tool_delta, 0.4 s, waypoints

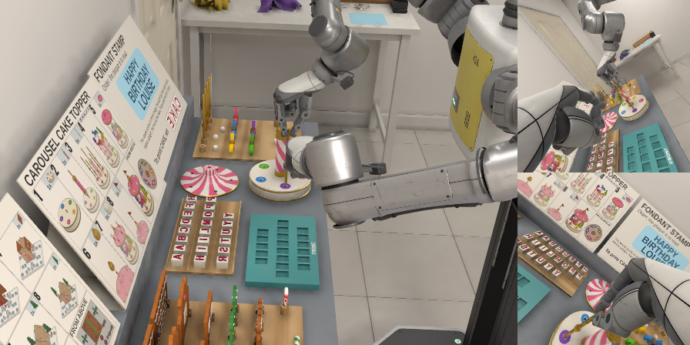R 91 681 1327, -5 100 2, -100 -5 -1, 0, tips 17 41 135, 19 58 136, 7 49 67, -11 47 60. L 105 631 1011, -8 94 33, 22 34 -91, 0, tips 27 -85 102, 31 -119 131, 5 -44 70, -10 -41 63. Base. Camera 1768, 2 51 86, 100 -3 0

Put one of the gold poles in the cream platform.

R500499522500500500501t504513496i500487495m500500501r500500500 L500500500t500500500m500500499r500500500 B500500500
